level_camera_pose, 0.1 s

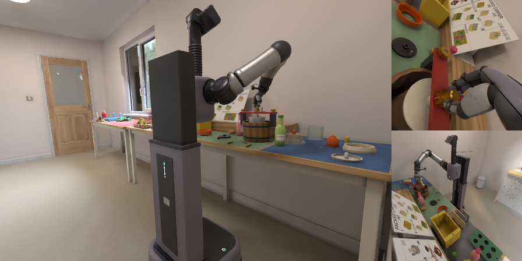R 398 41 1214, 1 100 3, -9 -3 100, 12, tips 12 26 104, 20 51 105, 5 50 105, -9 36 47. Base. Camera 998, -1 15 99, 100 3 0
R600510554501600503491497600012t500500500i500500500m500500500r500500500 B500500500

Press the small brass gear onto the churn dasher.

R600510553501600503491497600000t501512497i499494498m500494497
